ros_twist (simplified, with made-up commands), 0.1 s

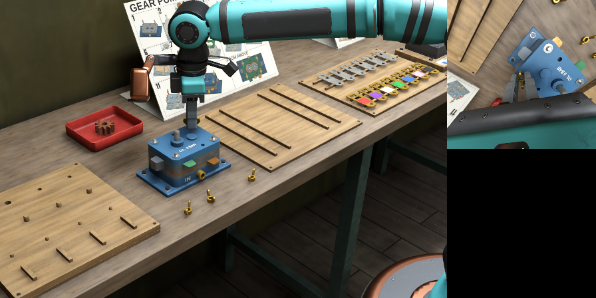R 689 -271 94, 0 0 -100, 12 99 0, 15. Camera 937 951 795, -22 -82 -53, -97 24 3

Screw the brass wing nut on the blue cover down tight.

twist: {linear: {x: 0.000, y: -0.001, z: 0.005}, angular: {x: 0.00, y: 0.00, z: -1.98}}
gripper: {position: 0.000}
